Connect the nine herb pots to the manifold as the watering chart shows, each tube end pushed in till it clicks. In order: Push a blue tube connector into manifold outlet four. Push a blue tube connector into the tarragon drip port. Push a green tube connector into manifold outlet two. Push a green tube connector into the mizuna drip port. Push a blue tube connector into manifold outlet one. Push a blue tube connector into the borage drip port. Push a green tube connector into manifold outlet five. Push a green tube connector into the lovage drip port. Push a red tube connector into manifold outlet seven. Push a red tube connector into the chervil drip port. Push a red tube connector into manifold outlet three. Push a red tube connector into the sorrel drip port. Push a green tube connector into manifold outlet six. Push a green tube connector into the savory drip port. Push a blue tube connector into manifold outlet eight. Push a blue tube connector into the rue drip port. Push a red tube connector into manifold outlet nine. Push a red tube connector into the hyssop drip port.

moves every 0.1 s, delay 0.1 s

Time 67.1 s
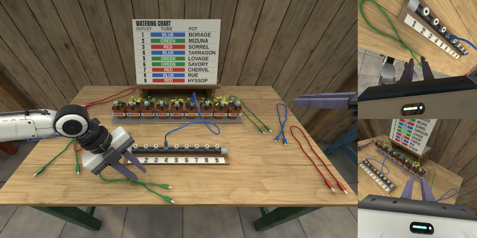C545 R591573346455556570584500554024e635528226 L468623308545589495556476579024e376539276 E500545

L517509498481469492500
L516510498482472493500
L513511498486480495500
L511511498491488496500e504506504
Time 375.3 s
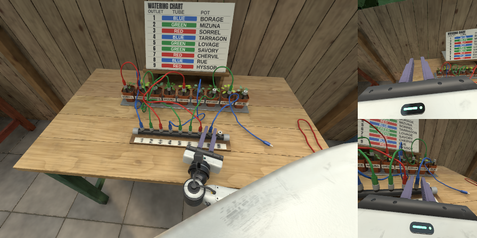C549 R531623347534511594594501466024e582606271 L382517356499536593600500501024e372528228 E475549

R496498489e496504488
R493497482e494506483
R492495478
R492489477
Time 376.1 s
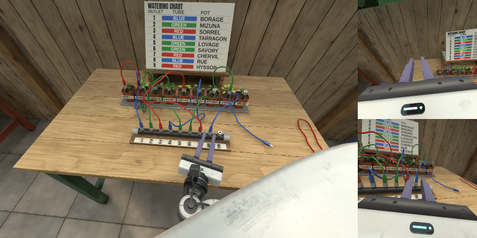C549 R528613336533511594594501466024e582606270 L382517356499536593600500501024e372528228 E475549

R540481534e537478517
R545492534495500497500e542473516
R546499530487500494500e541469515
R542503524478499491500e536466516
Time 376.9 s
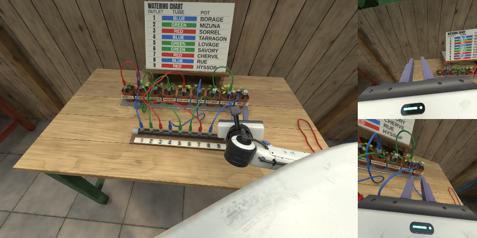C549 R562609357535547581592467480024e612577285 L382517356499536593600500501024e372528228 E475549

R525511501466490490500e517459515
R523512498466489491500e513462513
R522512496465488493500e509468511
R521513494465486495500e505475509
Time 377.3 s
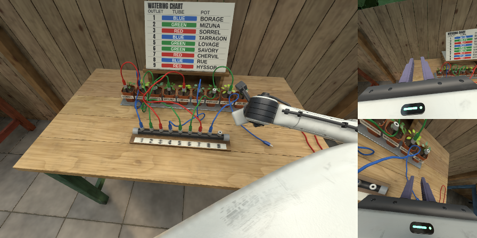C549 R574614358534580549585451521024e618561291 L382517356499536593600500501024e372528228 E475549

R519515492466485496538e501485509
R518516489467484498500e497495508
R517517486467483500500
R515518484468483502500
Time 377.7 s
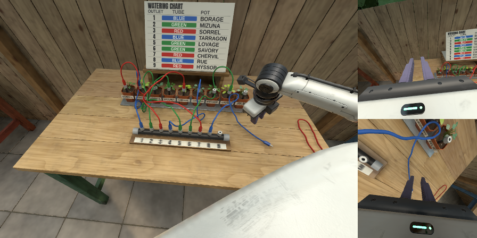C549 R582620354530594516575466557028e618558294 L382517356499536593600500501024e372528228 E475549

R513519484471484504500
R509518486478488504500e493503509
R507515489486492502500e496500506
R505510493493496501500
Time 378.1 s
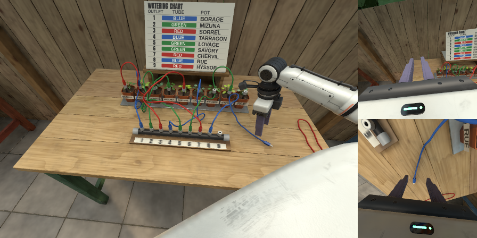C549 R586627348524596484561497579062e614560298 L382517356499536593600500501024e372528228 E475549

R502506496498499500500
R501503498
hold
R500500500
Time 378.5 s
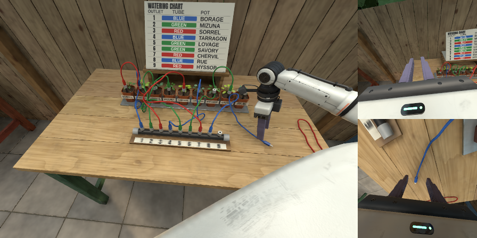C549 R587630346525595481560501580062e614560298 L382517356499536593600500501024e372528228 E475549

hold
R500501500500500500465
R505504496500501500500
R510508491500502500500
R513512489500503500500
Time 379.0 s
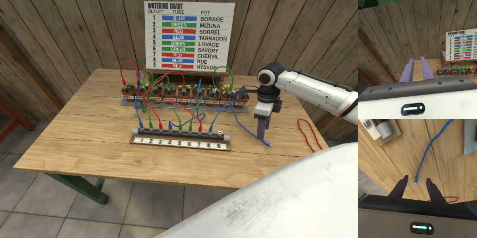C549 R589631345525595481561500580062e616558296 L382517356499536593600500501024e372528228 E475549

R512515489500503500500
R509516492
R506516495
R504513498
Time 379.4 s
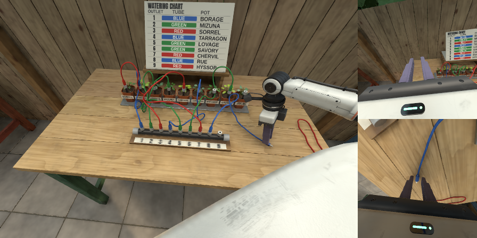C549 R593638341524595480563500578027e618556294 L382517356499536593600500501024e372528228 E475549

R501510499
R500506500
R499502500500500500473
hold
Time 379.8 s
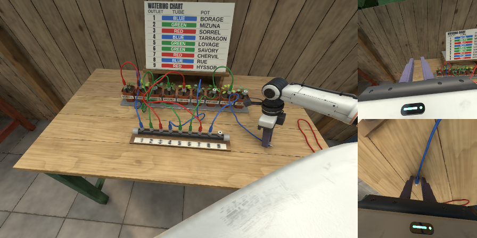C549 R594641341524595480563500578027e618558293 L382517356499536593600500501024e372528228 E475549

hold
hold
hold
hold
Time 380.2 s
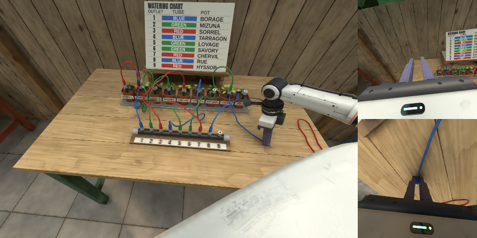C549 R594641341524595480563500578013e618558293 L382517356499536593600500501024e372528228 E475549

hold
R500494500
R499483501500500501500
R498466506501501505500
R497452511503503510500
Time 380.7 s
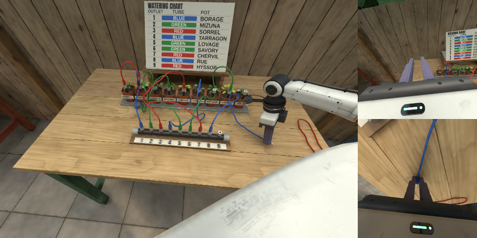C549 R594633342521596481563501577013e620552293 L382517356499536593600500501024e372528228 E475549

R495446518505504516500
R492445526507504520500e504423496
R488446535510505522500e500441492
R487448540513506523500e500462489
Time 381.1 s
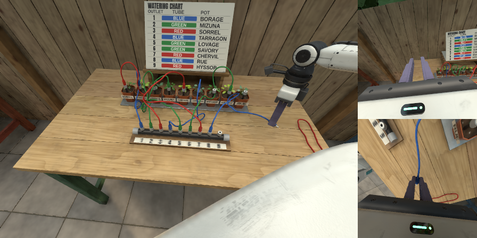C549 R590610352493599491566511574013e622524291 L382517356499536593600500501024e372528228 E475549

R487454543517506523500
R487458546520506524500
R486464547524506524500
R486470547527507524500
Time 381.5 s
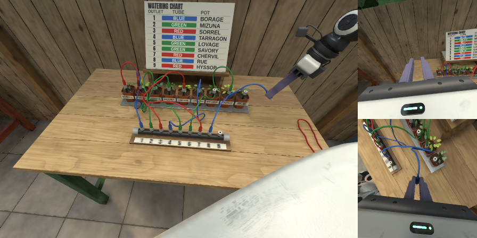C549 R584591372459589521568514572013e624518285 L382517356499536593600500501024e372528228 E475549

R486478545529508523500
R488485541530508521500
R493494528523506515500
R497501513513504508500
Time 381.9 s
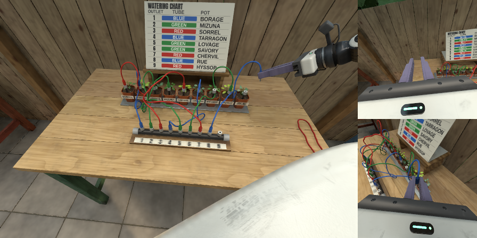C549 R580584389441557557572506569013e627523279 L382517356500536593600500501024e372528228 E475549

R498503506507503504500
R498503505506502503500
R497503505506501504500
R498502506506502504500
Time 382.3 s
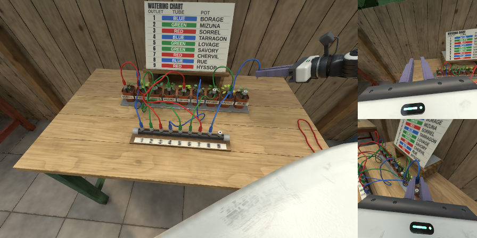C549 R579585391440548564574504567013e628528278 L382517356499536593600500501024e372528228 E475549

R498502506506502504500
R498502505507501504500
R498502505507501504500
R498507505506502503500
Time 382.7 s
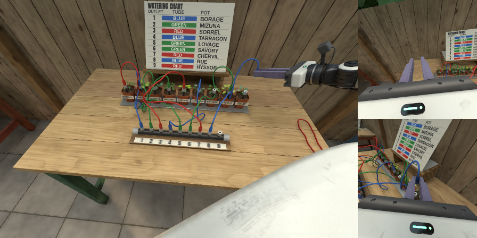C549 R578586394439536571576501565013e629538276 L382517356499536593600500501024e372528228 E475549

R498513505505502503500
R498515504504501503500
R498512503
R499507501
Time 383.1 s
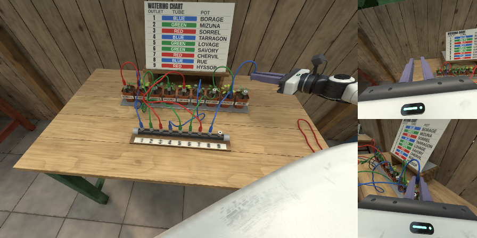C549 R577592396439531573577500564013e628548275 L382517356499536593600500501024e372528228 E475549

R500503500e499506499
Re500504497
R500500500
hold
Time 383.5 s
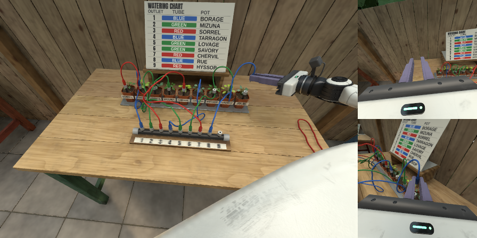C549 R577592396439531573577500564013e628549275 L382516356499536593600500501024e372528228 E475549

hold
Re499507497
Re497517495
Re496520495
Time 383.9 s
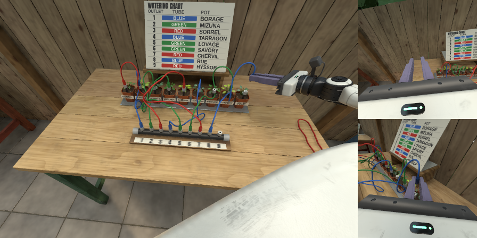C549 R577592396439531573577500564013e627553274 L382517356499536593600500501024e372528228 E475549

Re496519495
Re495520495
Re493522496
Re492523496
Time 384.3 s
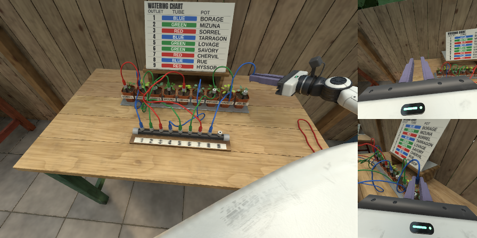C549 R577592396439531573577500564013e625562272 L382517356499536593600500501024e372528228 E475549

R501503499501500500500e486534496
R500510500e478544497
R500518501e476540500
R500522500500500501500e478532501
